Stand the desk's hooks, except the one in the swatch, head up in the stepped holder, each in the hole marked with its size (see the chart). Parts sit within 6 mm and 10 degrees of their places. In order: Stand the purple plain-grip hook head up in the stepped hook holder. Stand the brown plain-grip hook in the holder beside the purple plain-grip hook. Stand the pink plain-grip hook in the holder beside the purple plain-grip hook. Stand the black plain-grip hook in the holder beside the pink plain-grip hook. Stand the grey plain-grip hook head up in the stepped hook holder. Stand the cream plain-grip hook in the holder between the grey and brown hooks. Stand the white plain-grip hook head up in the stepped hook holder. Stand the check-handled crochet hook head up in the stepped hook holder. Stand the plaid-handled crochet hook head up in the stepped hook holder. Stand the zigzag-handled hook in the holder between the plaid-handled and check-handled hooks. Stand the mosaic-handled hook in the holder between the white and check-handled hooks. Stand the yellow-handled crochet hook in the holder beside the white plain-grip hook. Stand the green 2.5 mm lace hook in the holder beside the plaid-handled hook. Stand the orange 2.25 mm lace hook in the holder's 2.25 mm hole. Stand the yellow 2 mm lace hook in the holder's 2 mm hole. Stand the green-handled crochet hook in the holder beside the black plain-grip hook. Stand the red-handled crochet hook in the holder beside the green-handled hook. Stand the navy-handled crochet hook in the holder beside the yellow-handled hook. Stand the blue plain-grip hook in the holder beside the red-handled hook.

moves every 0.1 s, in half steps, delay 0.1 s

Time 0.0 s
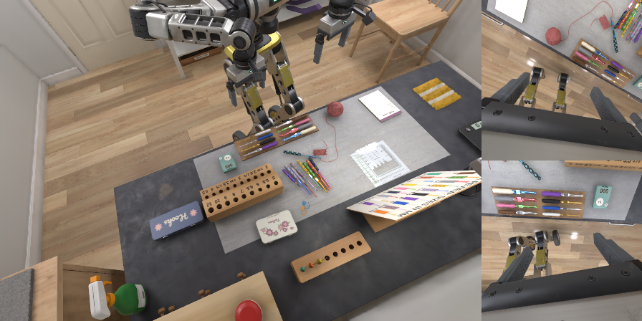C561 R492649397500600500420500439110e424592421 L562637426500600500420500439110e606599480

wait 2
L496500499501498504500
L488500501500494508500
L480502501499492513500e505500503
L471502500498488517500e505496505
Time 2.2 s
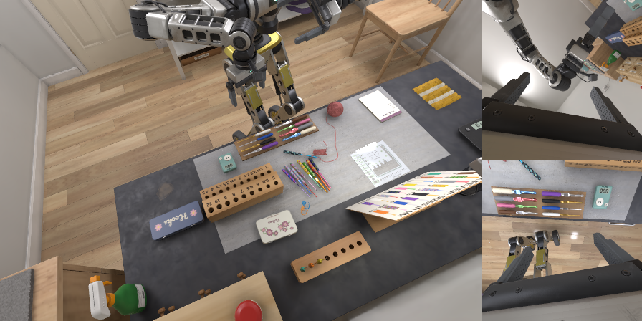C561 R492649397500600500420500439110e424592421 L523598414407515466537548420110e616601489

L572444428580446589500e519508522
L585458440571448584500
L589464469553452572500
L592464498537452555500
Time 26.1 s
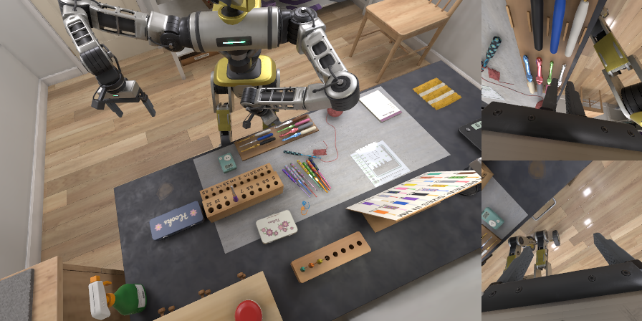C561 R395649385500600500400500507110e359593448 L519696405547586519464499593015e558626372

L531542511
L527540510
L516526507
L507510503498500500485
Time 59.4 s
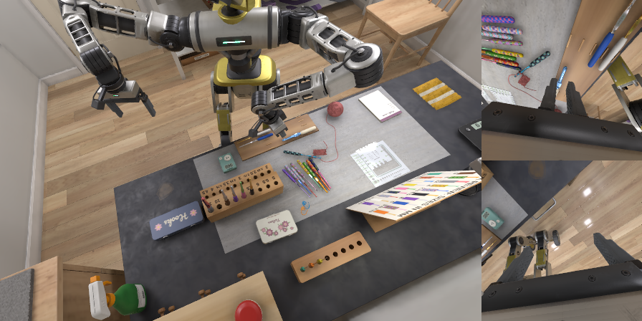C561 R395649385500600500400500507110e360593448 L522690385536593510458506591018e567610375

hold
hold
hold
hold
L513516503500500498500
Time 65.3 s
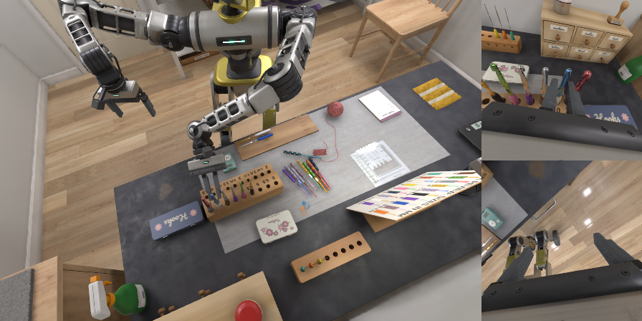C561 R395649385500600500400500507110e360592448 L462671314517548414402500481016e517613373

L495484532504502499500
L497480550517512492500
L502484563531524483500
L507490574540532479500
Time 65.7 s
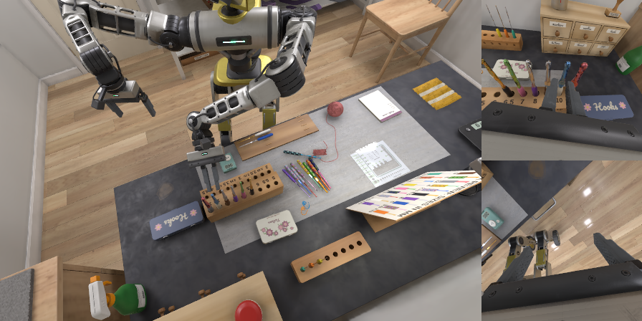C561 R395649385500600500400500507110e360592448 L462668322514554417401506487016e518609373

L507500585544534476496e541460501
L510510590544536476500e533472501
L514516595544536476500e531482499
L516524597546534475500e526492498
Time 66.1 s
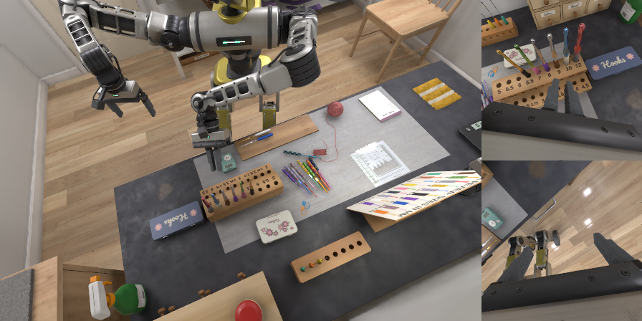C561 R395649385500600500400500507110e360593448 L464669340506575434404522516012e527602373

L516530599546534475500e518500498
L518534598546536475500
L522536598546536475500
L523540593546534475500
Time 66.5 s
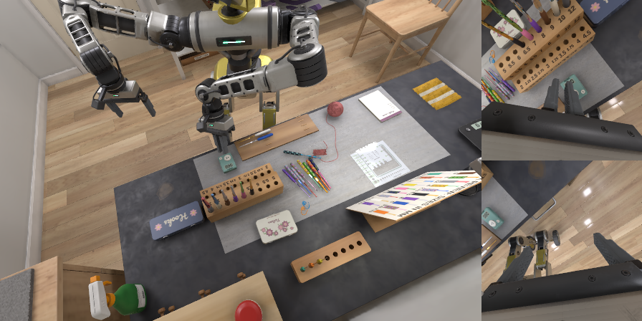C561 R395649385500600500400500507110e360593448 L468675360508591460417528549012e531601372

L524544587544534476500
L523546581544536476500
L525546572544536476500
L526548560544534476500e483544496
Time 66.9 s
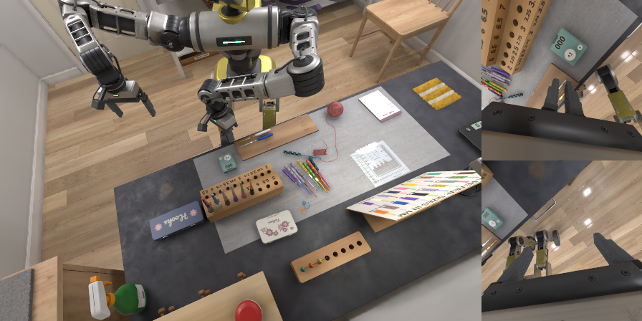C561 R395649385500600500400500507110e360593448 L473684379518598488438521576012e531608371

L525550548544534476500e481542498
L524548533538530479500
L519542522531524483500
L512524509518514490500
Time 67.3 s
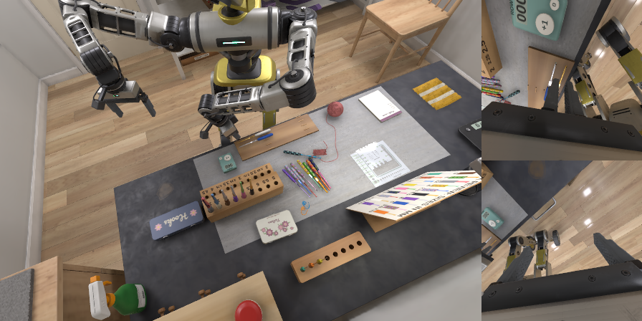C561 R395649385500600500400500507110e360593448 L478694388534594510460504592012e527618370

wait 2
L500500500500500500500
hold
L502504502
L513518503500498500500
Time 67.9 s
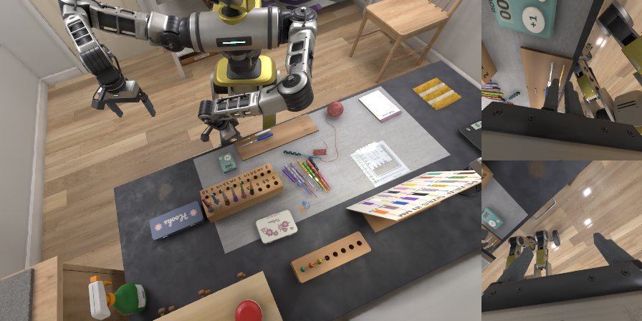C561 R395649385500600500400500507110e360593448 L479696389537592514464500593012e526621370

L524534507
L531542509500498500500
L529542512
L518526508
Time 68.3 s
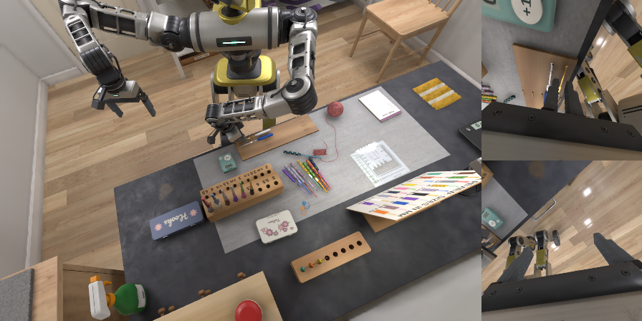C561 R395649385500600500400500507110e360593448 L483702390537592515463500593012e529624370

hold
L500500500
L500500498500500500488
hold
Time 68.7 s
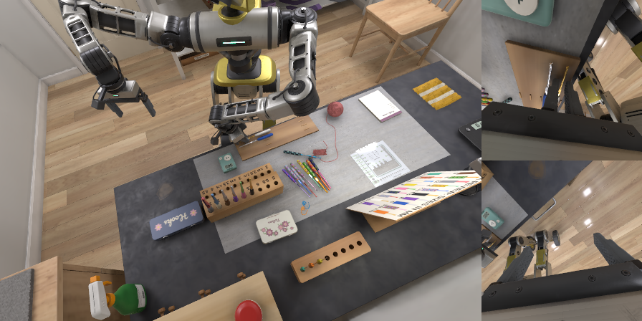C561 R395649385500600500400500507110e360593448 L486706391537592515463500593012e530626370

L500500500
hold
L500496500
L500480500498498502500
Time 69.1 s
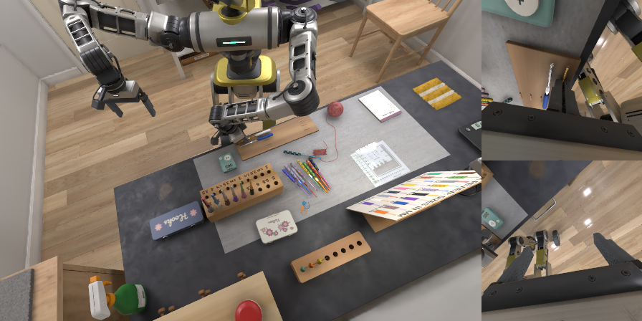C561 R395649385500600500400500507110e360593448 L486706391537592515463500593002e530626370

L498460498493496506500
L496446491480488519500
L491438479468480530500
L484436467461476536500e552436503
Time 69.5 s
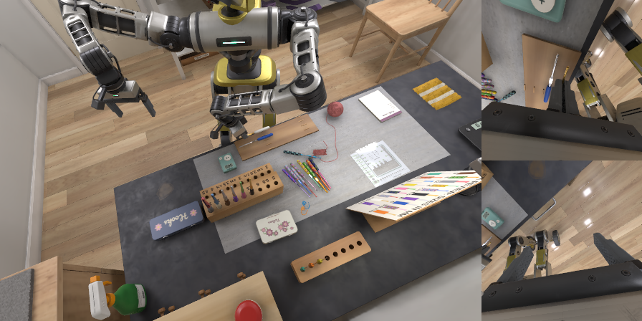C561 R395649385500600500400500507110e360593448 L485697389527596507457506590002e534621369

L477436454459476538500e546442506
L473436443459476538500e543450509
L470438431459476538500
L466442424459476536500
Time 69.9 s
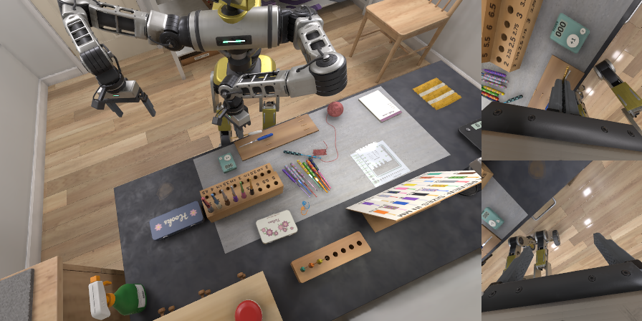C561 R395649385500600500400500507110e359592448 L480683379501598480439516577002e545608370

L464446416459476536500
L464452412459478538500
L463456408457478538500
L464464406457476538500e500508498
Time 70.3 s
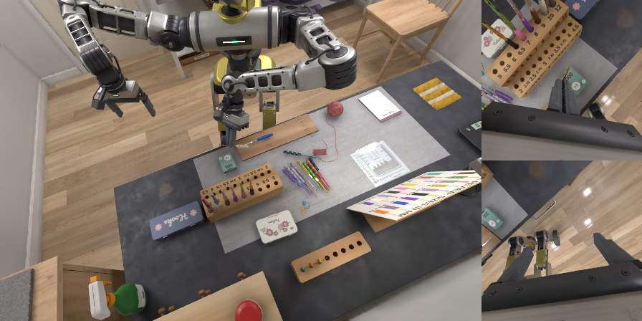C561 R395649385500600500400500507110e360593448 L472672361481585451422518560002e550605372

L464472406459476538500
L467482409459476538500
L470492413459476536500
L474502424462480533500e473554492
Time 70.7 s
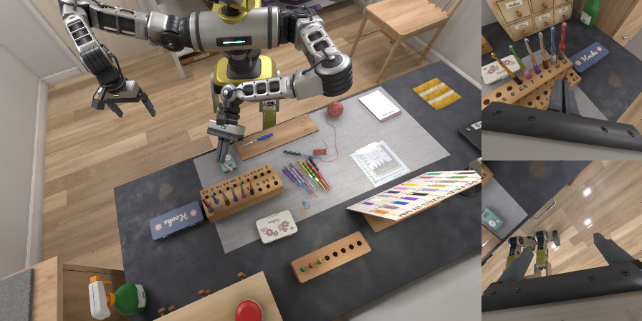C561 R395649385500600500400500507110e360593448 L466667343473563427410510543002e548609371

L480508439469482527500e474550494
L490508465481490517500e479530497
L497504488e494512499
hold
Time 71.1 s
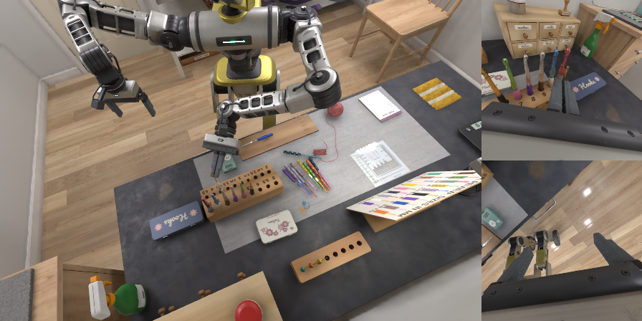C561 R395648385500600500400500507110e360592448 L462667330472540412405500530002e543619369

L500502500
Re498488498 L500500498
L500514498500498498500
L500526500
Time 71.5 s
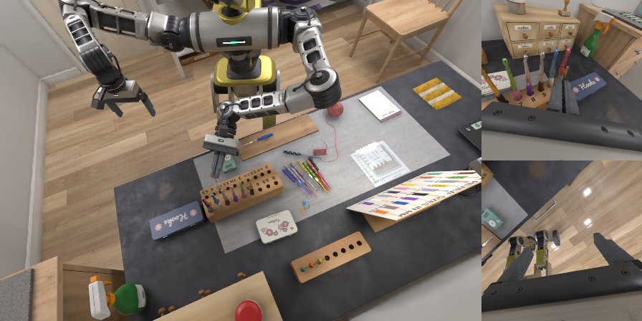C561 R395648385500600500400500507110e360593448 L461667330472540412405500530002e543619369

L500536500
L500534500502500500500
L500534500
L500530500e496514501
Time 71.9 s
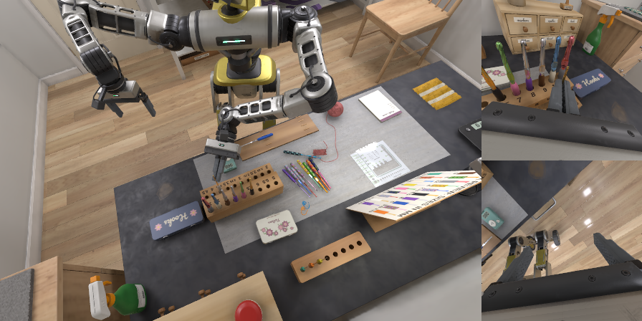C561 R395649385500600500400500507110e359592448 L461675330473540412404500529002e542623369

L500520500e492504500
Le494498499
hold
hold
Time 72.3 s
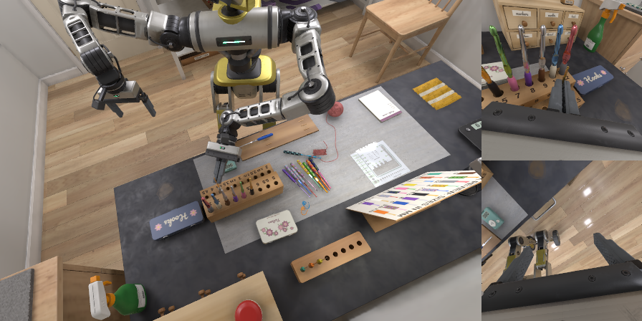C561 R395649385500600500400500507110e359593448 L461678330473540412404501529002e540625369

L502500500500500500510
L500500500500500500508
hold
hold
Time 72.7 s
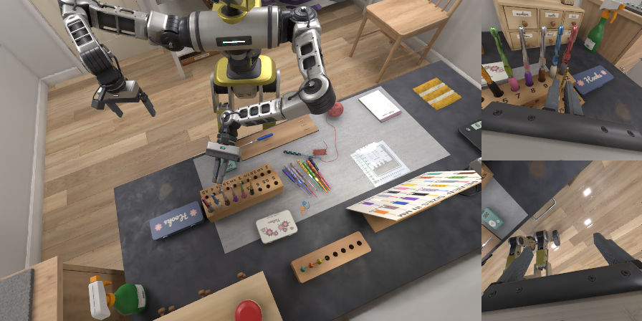C561 R395649385500600500400500507110e360593448 L462678330473540413404500529010e541624369

L500498502
L506492515
L513484528504498499500
L526480525518486500500
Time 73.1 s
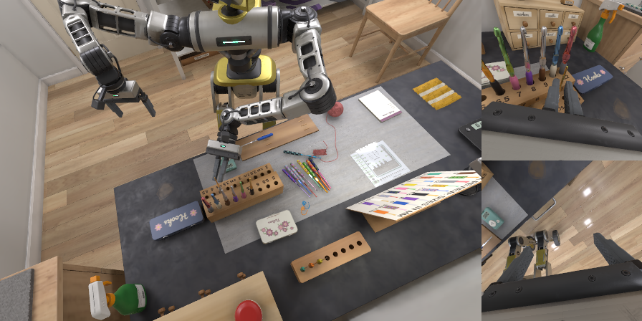C561 R395649385500600500400500507110e359593448 L462677332474541413404500529010e541624369

L542478513537476500500
L562484504548470501500
L580492502551468501503e559472509
L600502498551468501500e569474513
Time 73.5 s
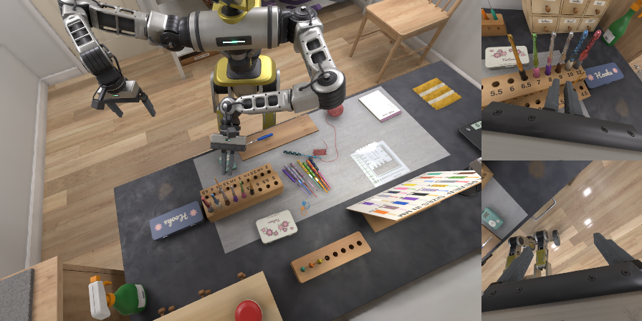C561 R395649385500600500400500507110e359593448 L471673335486560421401495514010e547620370

L611510493551468501497
L618522487551468501500
L620528485551468501500
L618534486549470499500e559506524
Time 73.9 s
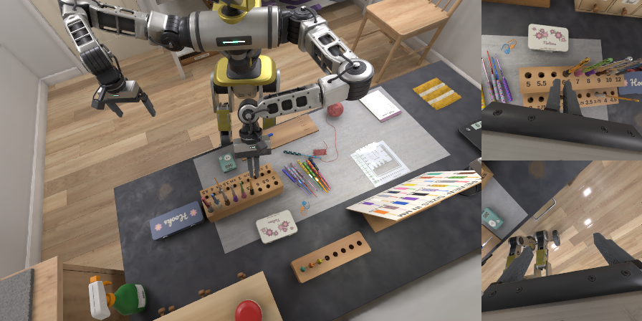C561 R395649385500600500400500507110e360593448 L497676333502587451401495486007e563617373

L617536484547470500500
L615540482547470500500
L609544481549468501500
L599546484551468501500
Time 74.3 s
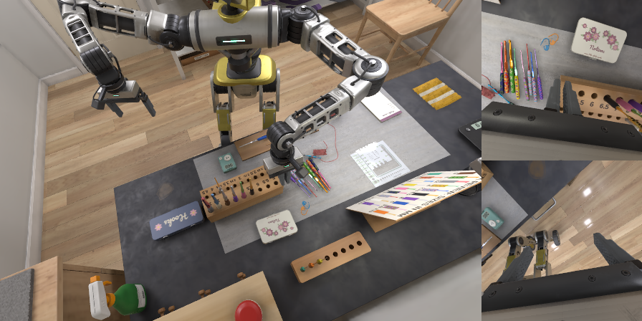C561 R395649385500600500400500507110e359592448 L521684329509599486407504464007e574620378

L587548486551468499500
L567544489547470500500
L547538491543472500500
L526530496537478500500
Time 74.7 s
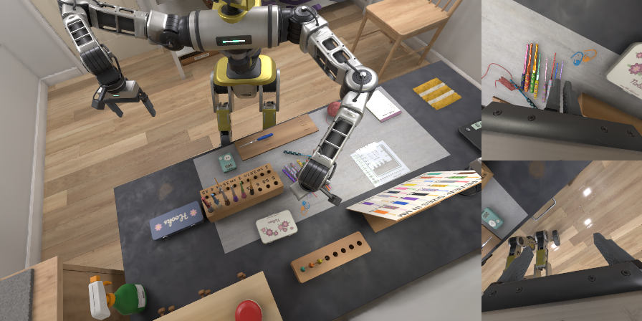C561 R395649385500600500400500507110e359592448 L537693327508598520416518449007e570627376

L513522501528482498500
L505512503514490499500
L502504502504496499500
hold
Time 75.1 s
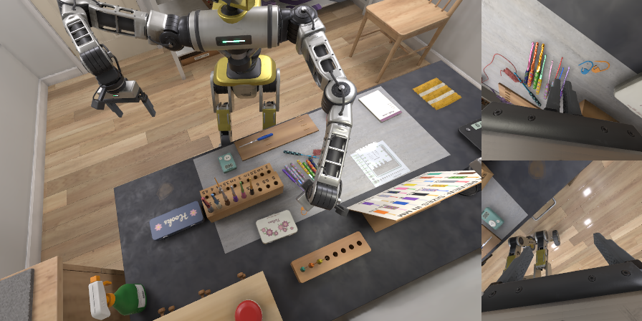C561 R395649385500600500400500507110e359592448 L540697327504591541423529444007e557632372

hold
L495512505
L491526512
L488532517
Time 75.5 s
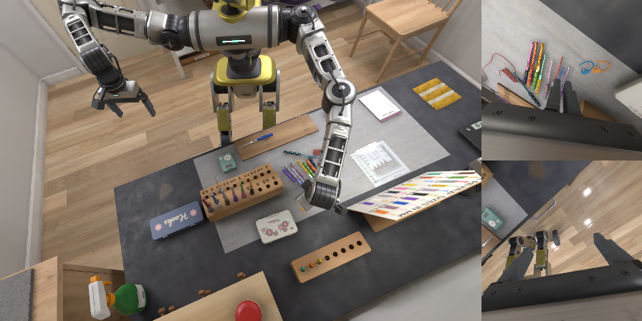C561 R395649385500600500400500507110e359592448 L539699328504591541423529443007e557633372

L488530517
L488530517e509506504
L487530515498500500500
L490518509497504503500
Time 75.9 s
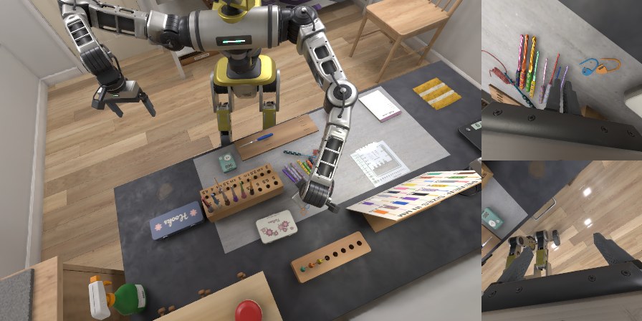C561 R395649385500600500400500507110e359592448 L537706332504591541423529443007e560635373

L492506500494506508500
L497502497488506517500
L500504500483502524500
L502504502482500529500
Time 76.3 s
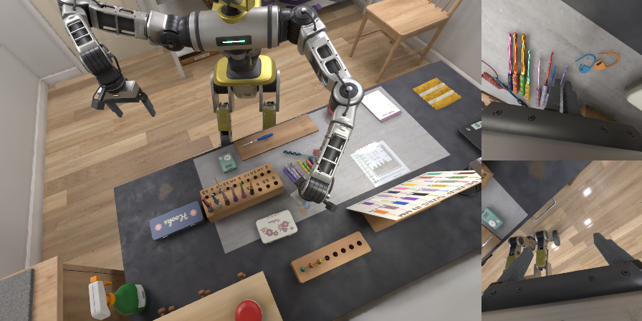C561 R395649385500600500400500507110e359592448 L535708332498594535419518445007e564635375

L500502500481500527500
L500500500489500517500
L500500500495500507493
hold
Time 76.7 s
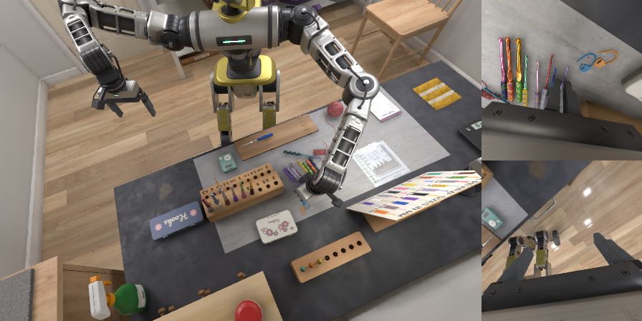C561 R395649385500600500400500507110e359592448 L536708332483595525417500444007e576636380

hold
hold
L500496500
L500478500
L498454500496502499500
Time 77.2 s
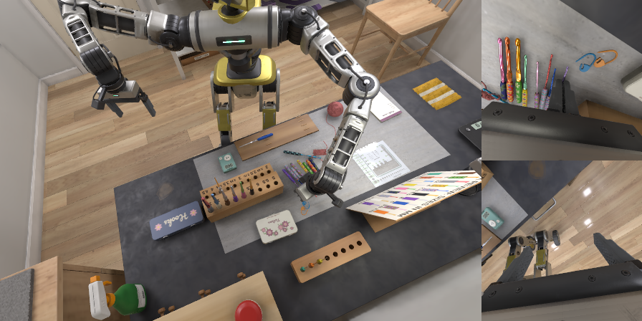C561 R395649385500600500400500507110e359592448 L536708332483595525417500444002e576636381

L488434503480508494500
L479422507461516492500
L464416512451520491500e547450528
L448416516446522490500e531452520
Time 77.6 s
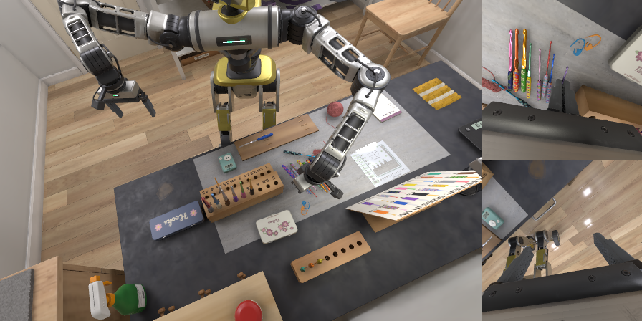C561 R395649385500600500400500507110e359592448 L533695333487599511414495449002e583630384

L432422516444524490500e514460509
L424430515444524490500
L415438515444524490500
L409444515444524490500
